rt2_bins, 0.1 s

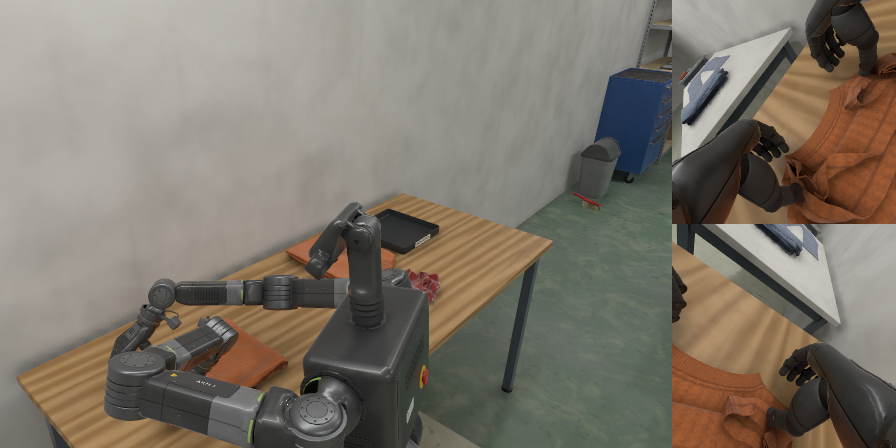R 652 -16 38, 0 0 -100, 47 88 0, 46, tips 15 16 124, 21 78 125, 4 77 125, -13 77 122, -28 80 109. L 472 41 37, 0 1 -100, -72 -70 0, 45, tips 15 -17 124, 21 -77 125, 4 -77 125, -12 -77 122, -28 -79 109. Base. Camera -215 795 992, 33 -84 -43, -93 -37 2

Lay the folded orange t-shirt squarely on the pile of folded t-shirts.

0 130 134 128 128 128 128 133 128 128 128 128 128 128 128 128 128 128 128 128 128 128 128 130 134 127 128 126 131 136 128 128 128 128 128 128 128 128 128 128 128 128 128 128 128 128 128 128
